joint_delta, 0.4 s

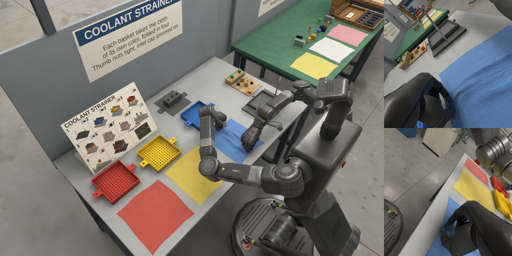R joints 70 36 -82 125 74 -59 -4, 307 3 13, 0 0 -100, 0 100 0, 2, tips 15 34 122, 16 60 123, 6 44 70, -9 40 62, -21 39 56. L joints 68 19 -62 75 86 -73 -44, 517 -2 14, 0 0 -100, 0 100 0, 0, tips 16 -35 123, 17 -57 123, 6 -44 69, -10 -40 61, -21 -39 56. Torso joints 271. Base. Camera -73 859 1188, 45 -48 -75, -73 -68 0

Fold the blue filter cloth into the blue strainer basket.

R499500499498500500498524t500484503i498515503m500501503r499501504l500500504 L499499499497499500498524t499514502i497480503m500500503r499499504l500500504 B500500500
